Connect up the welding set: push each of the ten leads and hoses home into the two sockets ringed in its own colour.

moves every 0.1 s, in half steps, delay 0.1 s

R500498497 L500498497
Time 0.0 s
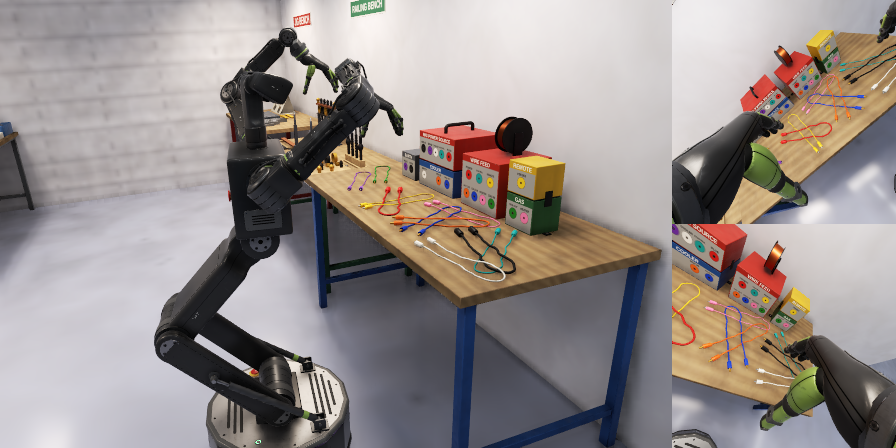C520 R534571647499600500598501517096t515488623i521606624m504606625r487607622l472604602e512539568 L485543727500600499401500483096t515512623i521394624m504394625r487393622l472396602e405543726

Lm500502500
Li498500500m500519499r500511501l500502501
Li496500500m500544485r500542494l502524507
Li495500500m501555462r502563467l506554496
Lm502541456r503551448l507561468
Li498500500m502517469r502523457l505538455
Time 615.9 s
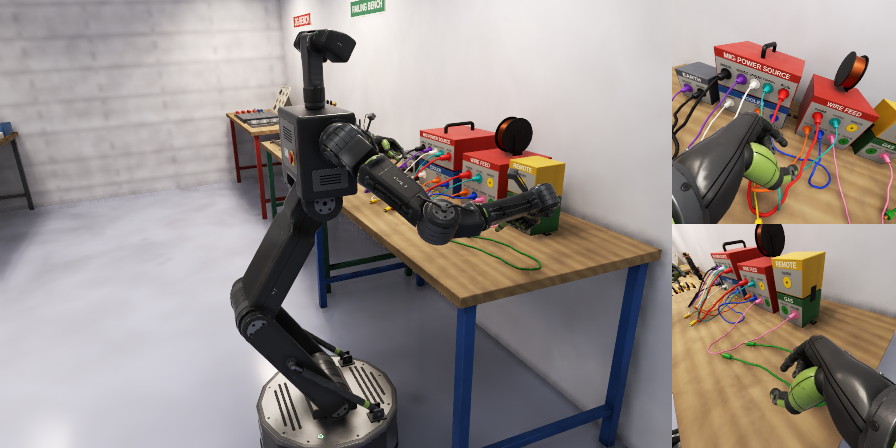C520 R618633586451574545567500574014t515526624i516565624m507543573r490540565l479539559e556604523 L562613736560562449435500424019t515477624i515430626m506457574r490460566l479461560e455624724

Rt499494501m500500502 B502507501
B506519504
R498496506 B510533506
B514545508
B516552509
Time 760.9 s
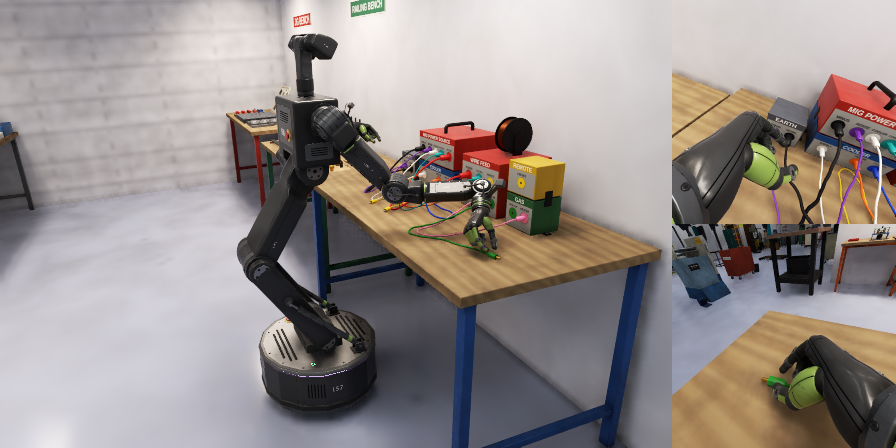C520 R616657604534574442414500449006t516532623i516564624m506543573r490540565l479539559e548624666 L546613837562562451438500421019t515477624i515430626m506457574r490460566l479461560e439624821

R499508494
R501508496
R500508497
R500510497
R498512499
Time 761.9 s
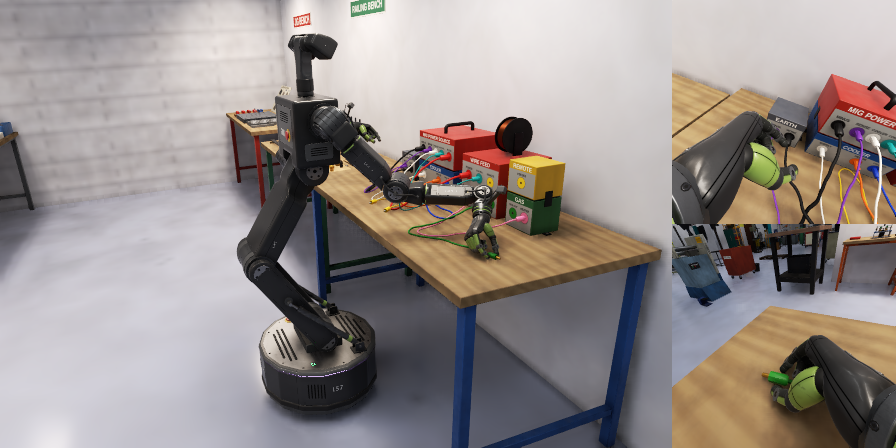C520 R616662603535574442414500449013t516527624i515566625m506543574r490540566l478539560e549623664 L546613837562562451438500421019t515477624i515430626m506457574r490460566l479461560e439624821

hold
hold
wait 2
Rt500504500i500496500
hold
Rt500505500i500496500
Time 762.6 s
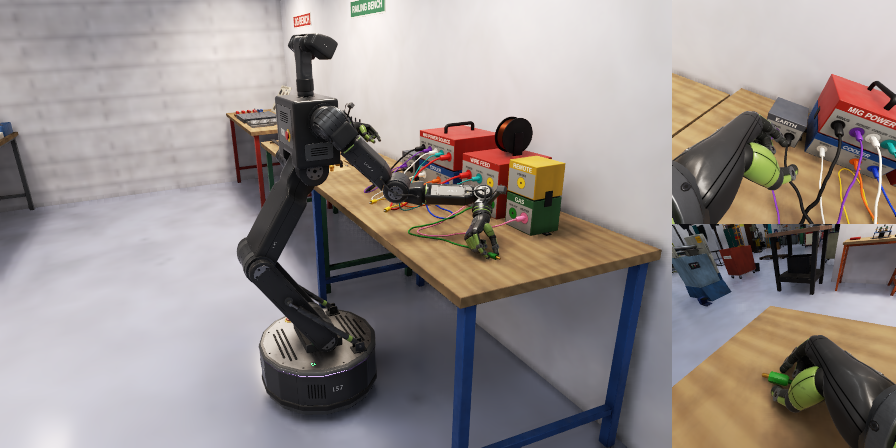C520 R616662603534574442414500449012t515528624i515566625m506543574r490540566l478539560e549623664 L546613837562562451438500421019t515477624i515430626m506457574r490460566l479461560e439624821

Rt499504500i500495500
hold
Rt499499500i500499500
Rt501513496i502488495m500500499r500500499l501500499
Rt503526490i505475489m500500497r500500497l501500497
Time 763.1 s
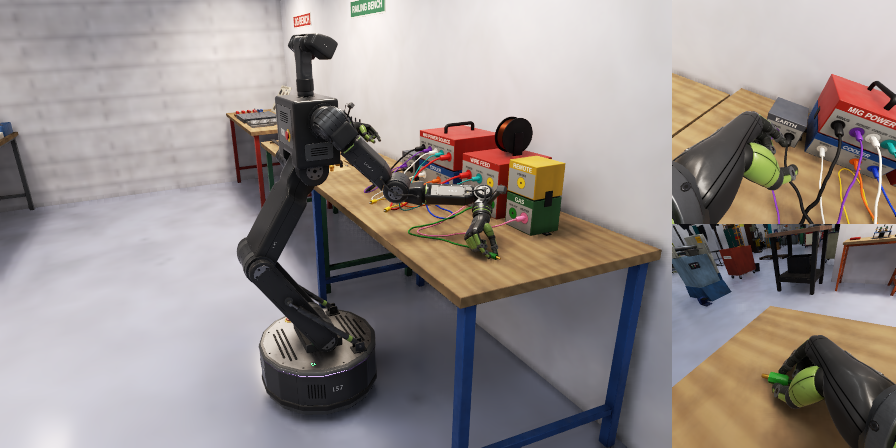C520 R616662603534574442414500449006t515532624i515561626m506543574r490540566l478539560e549623664 L546613837562562451438500421019t515477624i515430626m506457574r490460566l479461560e439624821

Rt504530487i506472487
Rt503522492i504480492m500500497r500500497l501500497
Rt501515495i502487495m500500497r500500497l501501498
Ri502486495m500500497l501500498
Rt501516495i501484494m500500497r500500497l500500498
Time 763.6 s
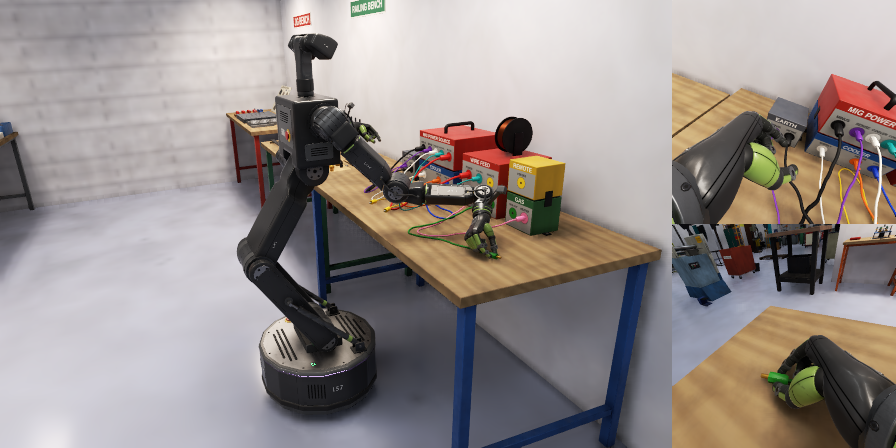C520 R616662603534574442414500449003t515534624i518559625m506544570r490540562l479540556e549623664 L546613837562562451438500421019t515477624i515430626m506457574r490460566l479461560e439624821

Rm500500497l500500498
R498496499
R498484499m500500497r500501497l500501498
R500466500500498500500
R510438500501492498500
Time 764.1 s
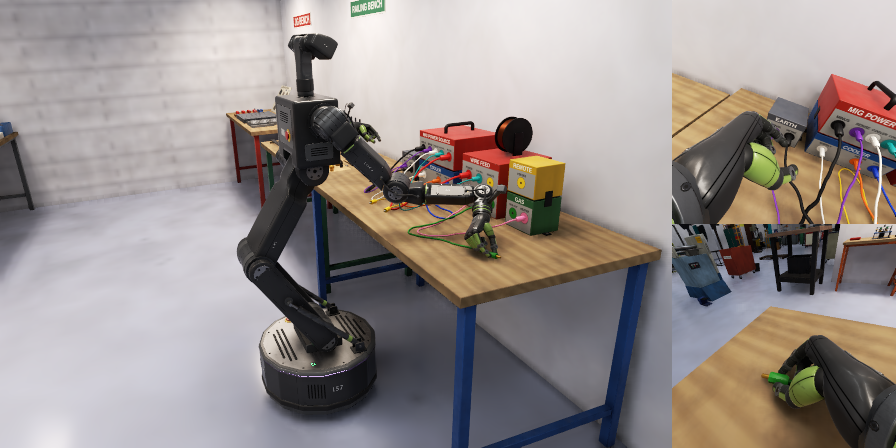C520 R616661603534574442414500449004t515533624i516559625m507544566r490540559l479540553e549623664 L546613837562562451438500421019t515477624i515430626m506457574r490460566l479461560e439624821

R524418501501484498500m500501498r500501499l500501499
R547414500502472501500
R565422503502460501500
R571434515502450501500t502520493i503481493r499502499
R565448530502444501500t503523491i504477491
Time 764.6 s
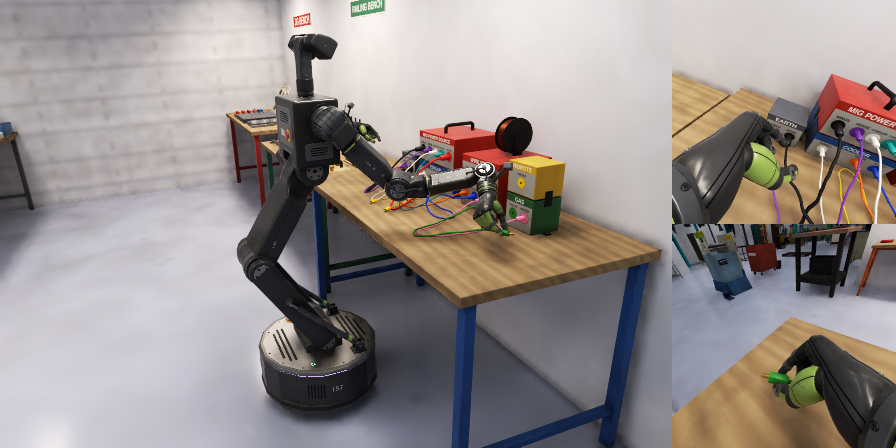C520 R626641604545575452426501432004t515533624i516559625m507545563r490541557l478542551e551621664 L546613837562562451438500421019t515477624i515430626m506457574r490460566l479461560e439624821

R548466553502442501500t504527489i505474488
R532480571502442501500t504530487i506471486e472528511
R518492583502444501500t505533484i507468483e461536496
R509502589502446501500t504530487i506471486e456538492
R493516590500448503500t504532484i506468483e448540486
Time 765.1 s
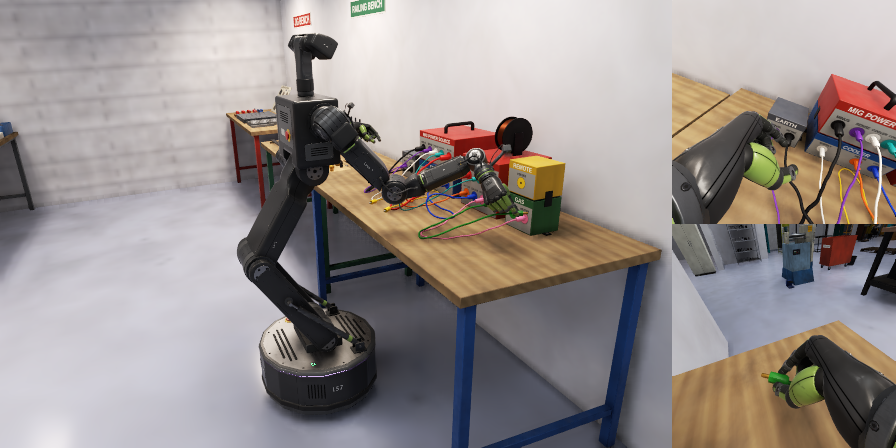C520 R639633621562576481471500404003t515534624i516559625m507545563r490543556l478542551e546626665 L546613837562562451438500421019t515477624i515430626m506457574r490460566l479461560e439624821

R479524592500448503500t505534484i507467482e440540480
R465532588502452501500e431540479
R456538587502456501500e429536475
R461546586502460501500e439528472
R479548579502464501500e456518485
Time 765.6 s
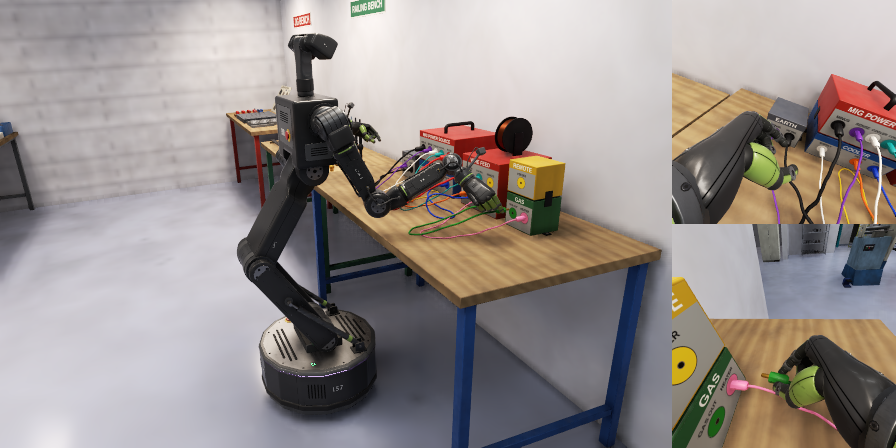C520 R633641648562578510517500401003t515534624i516559625m507545563r490543556l478542551e529636661 L546613837562562451438500421019t515477624i515430626m506457574r490460566l479461560e439624821

R513544557502478501500t504531486i506469484e492504504
R539534534502492501500t504528488i506472487
R541518518t503522491i504477490l500500499
R528504509t503526489i505474488
R513498502t503524490i504475489
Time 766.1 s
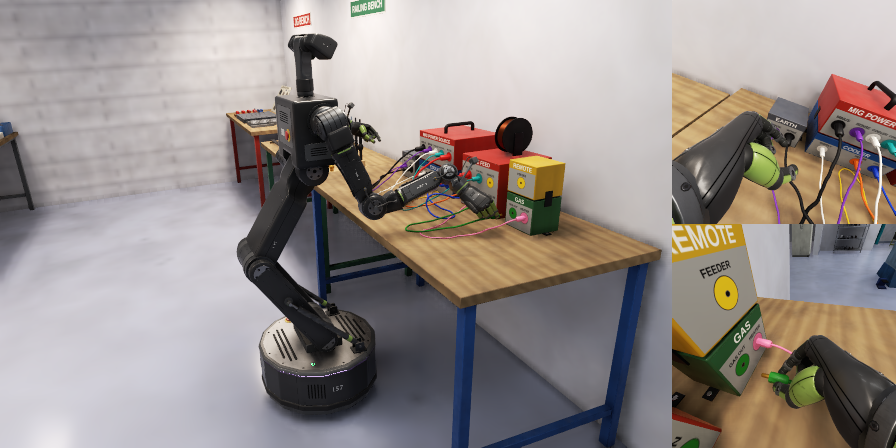C520 R637651662558578521534501406003t515534624i516559625m507545563r490543556l478542551e528637661 L546613837562562451438500421019t515477624i515430626m506457574r490460566l479461560e439624821

Rt502516494i502483493m500501499r500501499
Rt502515495
Ri501484494
Ri501484494
hold
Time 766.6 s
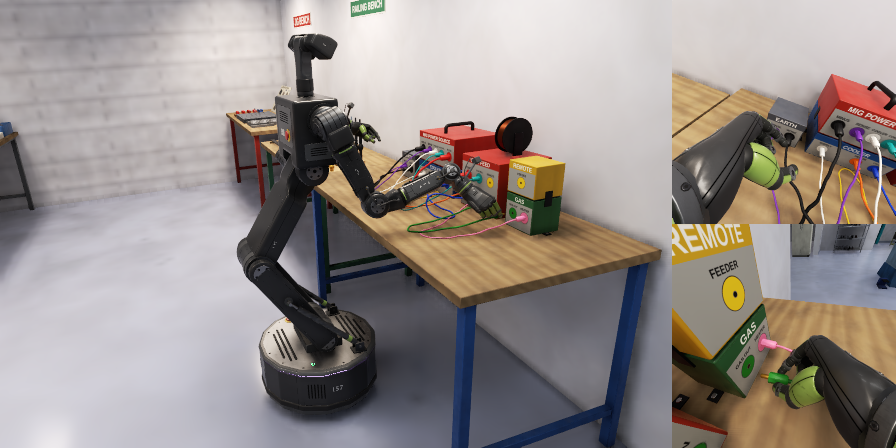C520 R639651663559578521534501406005t515533624i517559625m507546562r490544555l478542550e529636662 L546613837562562451438500421019t515477624i515430626m506457574r490460566l479461560e439624821

R501498498499500502500
R507496498498502503500
R516496499497506508500
R523496499496510512500
R524496501498510513500e546474512
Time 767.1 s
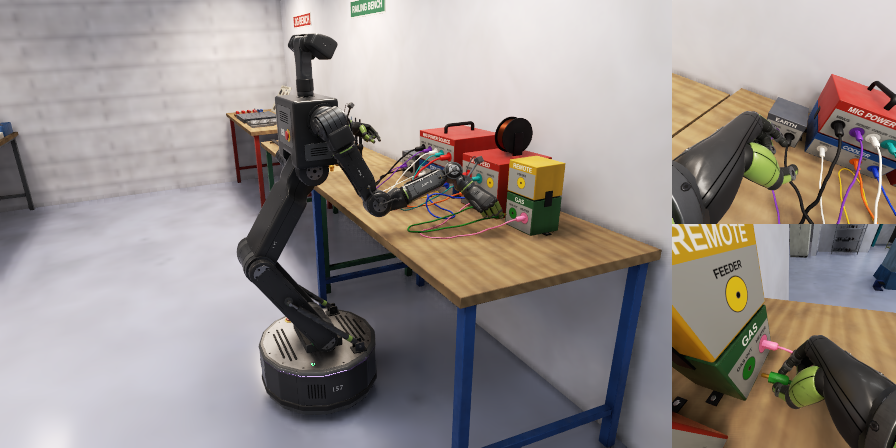C520 R640651662557580519532500405005t515533624i516559625m507546562r490544555l478542550e532635663 L546613837562562451438500421019t515477624i515430626m506457574r490460566l479461560e439624821

R522494501497508510500e540474503
R514494501
R507496500
R503498500
hold
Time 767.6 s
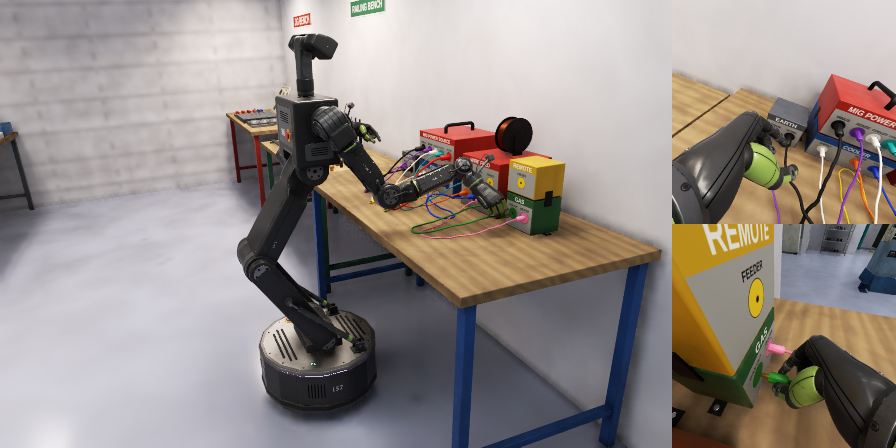C520 R645651663551585514526500403005t515533624i516559625m507546562r490544555l478542550e540630665 L546613837562562451438500421019t515477624i515430626m506457574r490460566l479461560e439624821

hold
hold
R500498500502496497500
R499496502503492492500
R500494500502494494500
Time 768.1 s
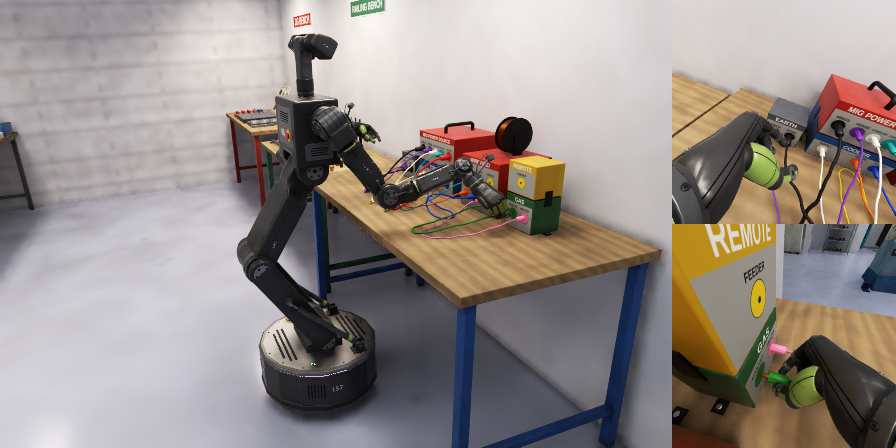C520 R646650663553584516528501404005t515533624i516559625m507546562r490544555l478542550e540630665 L546613837562562451438500421019t515477624i515430626m506457574r490460566l479461560e439624821

R501496498
R503498500
R504500501
hold
hold
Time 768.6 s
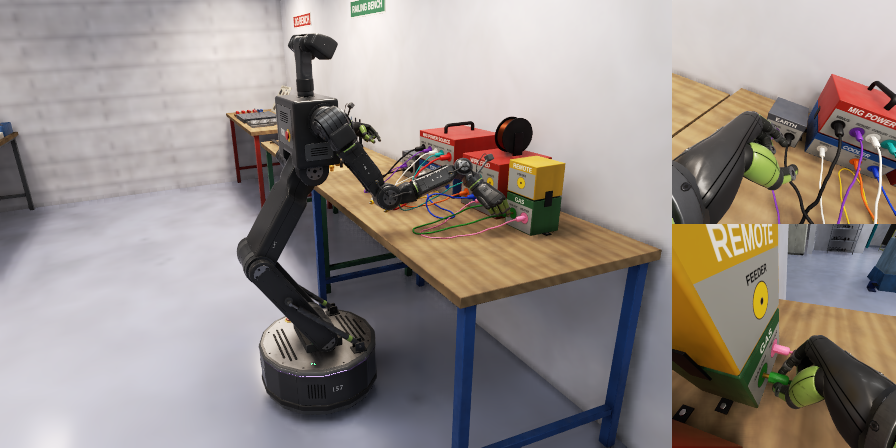C520 R647650664554583517530501404005t515533624i516559625m507546562r490544555l478542550e540630665 L546613837562562451438500421019t515477624i515430626m506457574r490460566l479461560e439624821

hold
hold
R502496501
R504496501
R508496503t503519494i503483494m500499501r500499501l501500501
R509496504t504522492i504479491
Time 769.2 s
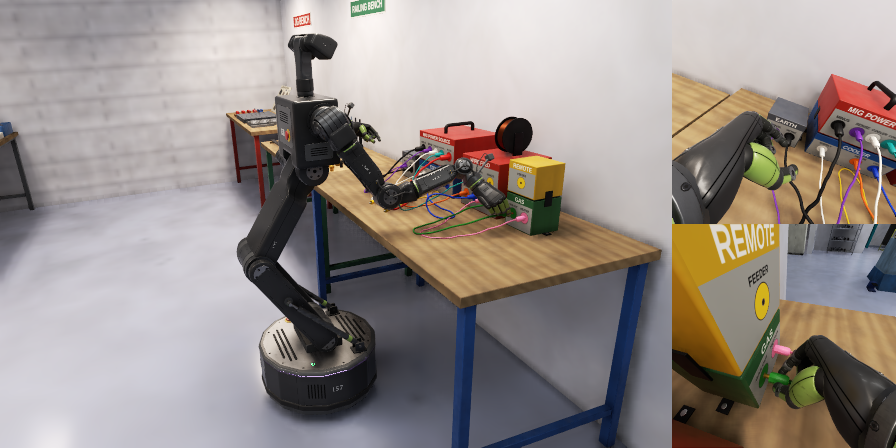C520 R647650664554583517529501404005t514533624i516559625m507546562r490544555l478542550e540630665 L546613837562562451438500421019t515477624i515430626m506457574r490460566l479461560e439624821

R511496508501498498500t505525490i505476489m500500501
R511498508t505527488i505472486
R508498506t505531486i506469484
Rt506533484i507466482
hold
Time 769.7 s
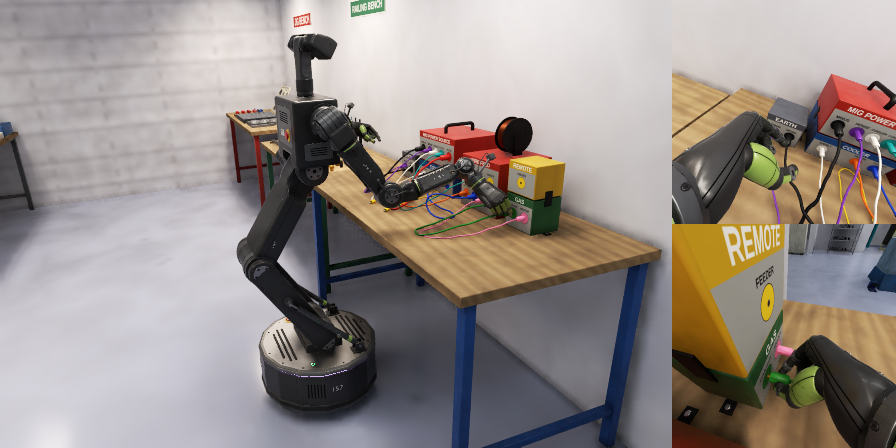C520 R649650664554583517530501404003t514534624i516559625m507545563r490543556l478542551e542629666 L546612837562562451438500422019t515477624i515430626m506457574r490460566l479461560e439624821

hold
R508500506
R510500510
R513498512
R517498515
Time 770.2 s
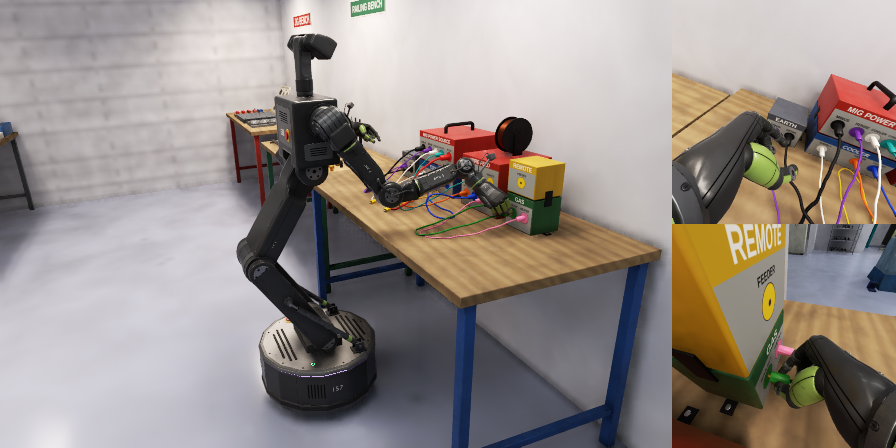C520 R649650665554583517529501404003t513535623i516560625m507545563r490543556l478542551e542629666 L546612837562562451438500422019t515477624i515430626m506457574r490460566l479461560e439624821

hold
hold
Rt507532484
hold
R515500513
R515500516
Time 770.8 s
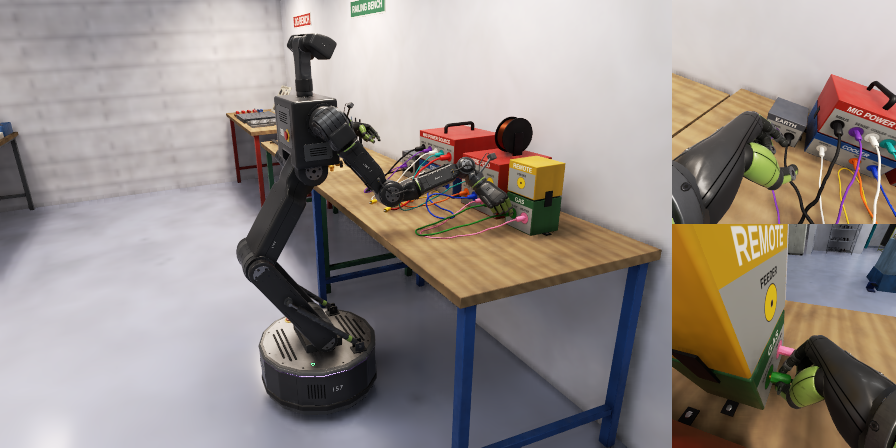C520 R649650665554583517529501404002t512536623i515560626m507545563r490543556l478542551e543628666 L545612837562562451438500422019t515477624i515430626m506457574r490460566l479461560e439624821

R516500519
R520500520
R522500521
R519500519
hold
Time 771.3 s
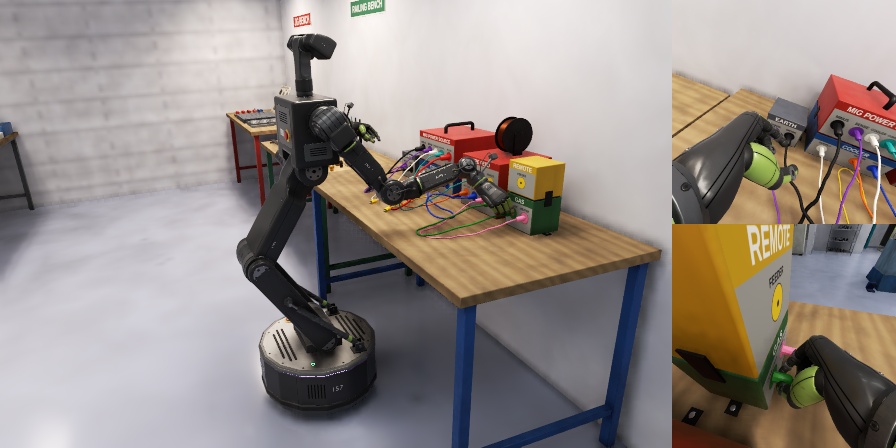C520 R651650666554583516529500404002t510537622i515561626m507545563r490543556l478542551e544627667 L545612837562562451438500421019t515477624i515430626m506457574r490460566l479461560e439624821

hold
R510498513 L507494498502508504500t500511500i500488500
R507498508 L510486490505516506500t500514500i500485500
R502498504 L517480473510530510500
R500496500t506524490i505472487 L524478451513542512500
R500496500t501509497i501490497 L532482427515546513500
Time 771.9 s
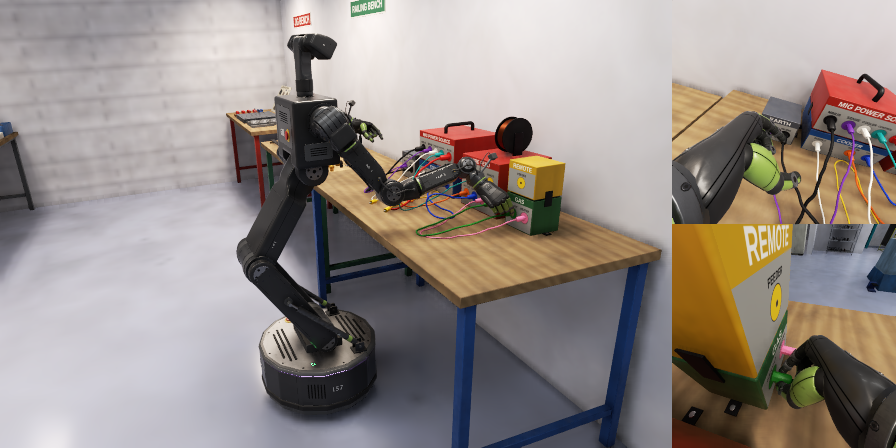C520 R650650665554583517529501404002t511537623i515561626m507545563r490543556l478542551e543628667 L547610833553566447429500430037t515489625i515417626m506457574r490460566l479461560e441619827

R499494502t499499500i499501500 L537488410518548513500
R491488498t499497500i499503500 L537494403520548510500
R479476492t500495500i500504500 L536498400520546507500e583488512
R457456484t502488501i500508499m500498503r500499502l500498504 L534502401521548505500e593498499
R439440478t503490501i500507499m500499503r500498506l500499503 L534508403522550504500
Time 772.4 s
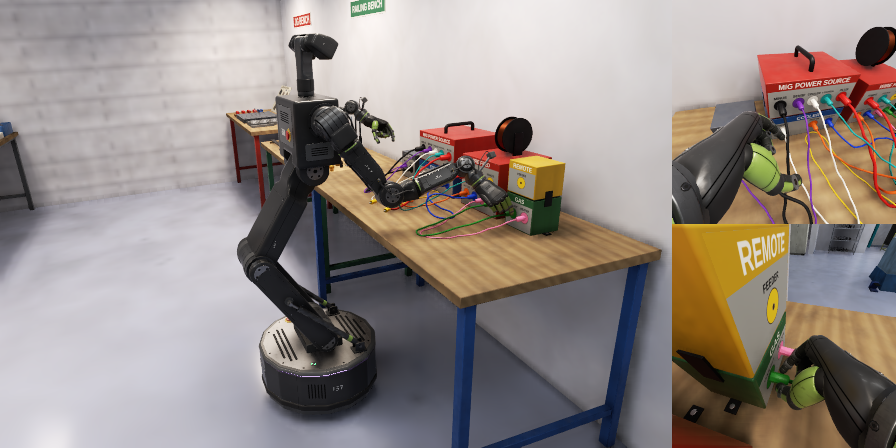C520 R649647665554582518530501405007t511533623i515565626m507545563r490543556l478542551e542629666 L556609810520580443406500467040t515491624i515415626m506457574r490460566l479461560e458611836

R434430478502490497500t503493501i500503499m500499508r500499504l501498506e467518463 L533518408523552502500
R439426485502478494500m500499507l501499504e467514453 L534526411522552501500
R459436502504462491500t501499500i500499500m499500506r500500502l500500503e468510452 L531530414524554498500
R476450519508448486500t501500500l500500502e472506450 L528536419524554495500
R477454528511442486500m500500502r500500502 L525540422523554492500
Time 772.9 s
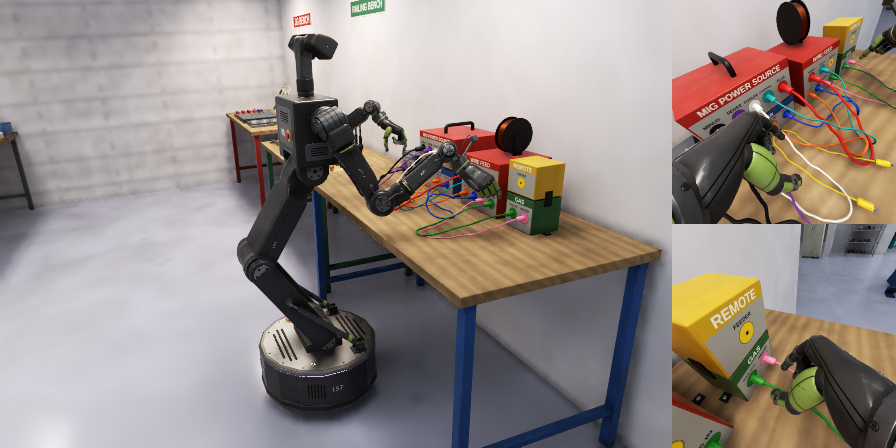C520 R634630663554579528545501411019t514523624i515571625m507543572r490541562l479539557e533634656 L564615786493591459401500516040t515491624i515415626m506457574r490460566l479461560e482611831

R469450529512442487500m500500502r500500502 L524542423523554489500
R459446525512442487500r500500502l501500501 L522542427521554488500
R450450520514444488500 L521542431520552487500
R434456511514448491500r500500501 L517536440515544486500
R426464503513454492500r500499501 L512528454511534488500
